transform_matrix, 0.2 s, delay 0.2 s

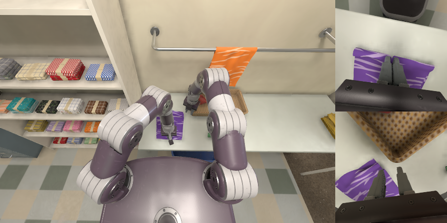R 522 -152 83, -1 0 -100, -49 -87 0, 29. L 362 -15 15, 1 -8 -100, 2 100 -7, 7. Base. Head 0 57. Camera 12 -1 880, 54 0 -84, 0 -100 0
right matrix: 0.869 -0.495 -0.006 0.522 -0.495 -0.869 0.000 -0.152 -0.005 0.003 -1.000 0.083; gripper: 0.029
left matrix: -1.000 0.019 0.009 0.362 0.018 0.997 -0.075 -0.015 -0.010 -0.075 -0.997 0.015; gripper: 0.007
base: 0.000 0.000 0.000
head: 0.002 1.001

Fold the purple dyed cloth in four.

right matrix: 0.922 -0.386 0.008 0.531 -0.386 -0.922 0.000 -0.119 0.008 -0.004 -1.000 0.075
left matrix: -1.000 0.026 0.005 0.362 0.024 0.971 -0.238 -0.013 -0.011 -0.238 -0.971 0.018; gripper: 0.006
